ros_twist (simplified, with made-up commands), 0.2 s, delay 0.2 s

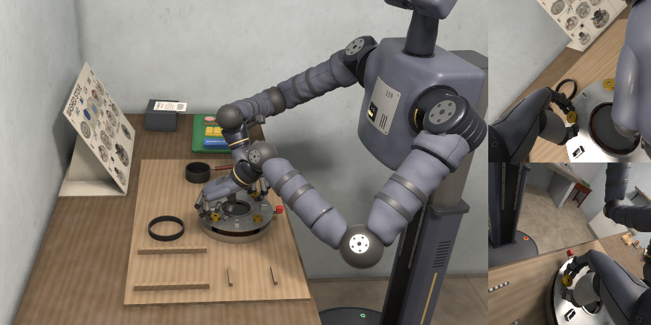R 415 -82 928, 0 0 -100, -45 89 0, 23, tips 15 28 124, 24 66 126, 6 66 125, -10 40 66, -21 39 60. L 539 8 929, 0 -1 -100, -93 36 0, 27, tips 15 -29 124, 23 -70 125, 7 -71 125, -10 -40 66, -22 -39 59. Base. Camera 798 1145 1732, -24 -84 -48, -97 24 5

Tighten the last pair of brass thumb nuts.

right_twist: {linear: {x: -0.003, y: -0.003, z: -0.003}, angular: {x: -0.02, y: -0.02, z: -2.06}}
right_gripper: {position: 0.004}
right_thumb: {thumb_x: 0.000, thumb_y: 0.000, thumb_z: 0.000}
right_index: {index_x: 0.001, index_y: -0.006, index_z: 0.002}
right_middle: {middle_x: 0.004, middle_y: -0.005, middle_z: 0.001}
right_ring: {ring_x: 0.000, ring_y: 0.000, ring_z: -0.012}
right_little: {little_x: -0.001, little_y: 0.006, little_z: -0.003}
left_twist: {linear: {x: 0.000, y: 0.003, z: 0.002}, angular: {x: 0.01, y: 0.00, z: -1.97}}
left_gripper: {position: 0.004}
left_thumb: {thumb_x: 0.005, thumb_y: -0.065, thumb_z: -0.022}
left_index: {index_x: -0.003, index_y: 0.037, index_z: -0.010}
left_middle: {middle_x: -0.005, middle_y: 0.033, middle_z: -0.013}
left_ring: {ring_x: 0.001, ring_y: 0.001, ring_z: -0.015}
left_little: {little_x: 0.002, little_y: 0.000, little_z: -0.010}
cmd_vel: {linear: {x: 0.000, y: 0.000}, angular: {z: 0.00}}
